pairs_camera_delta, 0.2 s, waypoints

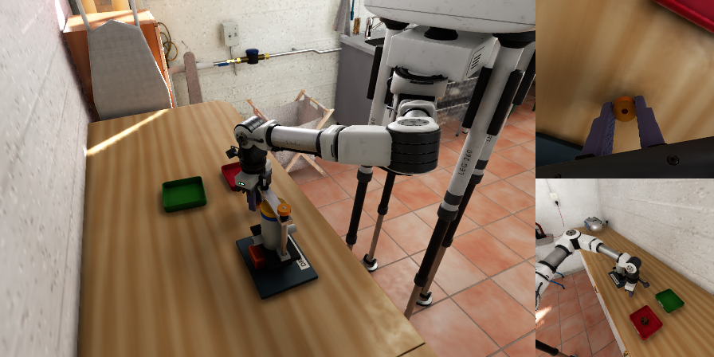R -34 69 923, 3 80 59, 50 -53 69, 24. Base. Camera 1561, -2 -80 -60

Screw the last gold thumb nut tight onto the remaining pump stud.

position x=-1 y=-29 z=-21 rotation rx=-0.2 ry=-6.8 rz=-5.1 grip=-24 | base forward=+0 left=+0 turn_left=+0.0
